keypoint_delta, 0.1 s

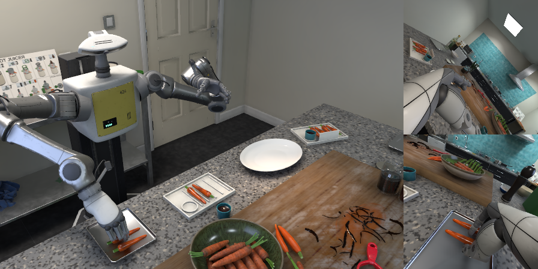R -231 750 743, 16 98 14, 65 0 -76, 11, tips 15 31 134, 17 70 135, 7 47 80, -11 44 72. L 48 541 1303, -7 8 -99, -100 -5 7, 104, tips 9 10 133, 25 -112 135, 6 -113 135, -11 -113 131. Base. Camera 777, 0 49 87, 100 -1 0

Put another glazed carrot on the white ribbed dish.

R500504500503500497497500503t500500500i500500500m500500501r500500500 L500500500 B500500500
